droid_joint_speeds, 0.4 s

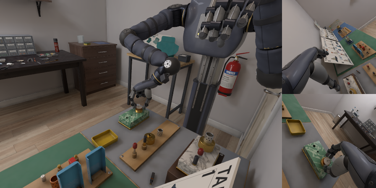R joints 66 20 -98 99 39 -109 143, 491 -106 65, 6 0 -100, 50 -87 4, 27, tips 14 27 124, 24 69 125, 6 69 125, -10 43 56, -22 42 51. L joints 58 13 -19 105 17 -111 24, 610 165 387, 17 0 -99, -99 0 -17, 96, tips 15 12 123, 21 -106 124, 4 -106 125, -13 -107 122, -28 -104 102. Torso joints 803. Camera 940 249 404, -71 -56 -44, -64 76 7

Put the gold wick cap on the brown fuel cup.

[0.15, -0.19, 0.02, -0.20, 0.13, 0.04, -0.18, 0.52, 0.000, -0.020, 0.000, 0.000, 0.019, 0.000, 0.000, 0.017, 0.000, 0.001, -0.005, 0.011, 0.000, -0.006, 0.009, 0.01, 0.00, 0.00, -0.01, 0.00, 0.00, 0.00, 0.00, 0.000, 0.000, 0.000, 0.000, 0.000, 0.000, 0.000, 0.000, 0.000, 0.000, 0.000, 0.000, 0.000, 0.000, 0.000, -0.003]
